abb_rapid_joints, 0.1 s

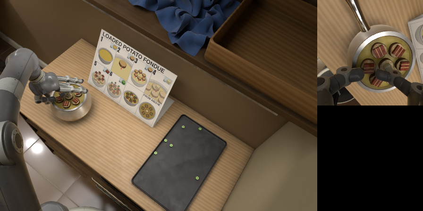R joints -69 34 -4 83 -30 72 64, 360 556 916, 20 -4 -98, 95 -22 20, 20, tips 0 -23 158, 30 119 162, 0 20 160, -30 121 160. Torso joints 647. Base. Camera 285 -141 1923, 36 35 -87, 79 -61 8
MoveAbsJ [-69.2,34.2,-3.8,82.9,-30.5,71.8,64.2], vmax, fine, tool0;
g_MoveTo 20.0;
Set_thumb [0.0,-23.3,157.6];
Set_index [30.3,118.9,162.1];
Set_middle [0.0,20.0,160.2];
Set_ring [-30.3,120.5,160.4];
Set_torso [647.3];
Set_base [0.0,0.0,0.0];

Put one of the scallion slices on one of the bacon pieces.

MoveAbsJ [-68.3,30.6,-3.9,85.0,-30.6,73.5,62.1], vmax, fine, tool0;
g_MoveTo 20.4;
Set_thumb [0.0,-23.4,157.5];
Set_index [30.3,123.2,157.7];
Set_middle [0.0,19.5,160.1];
Set_ring [-30.3,123.6,157.2];
Set_base [0.1,0.0,0.0];
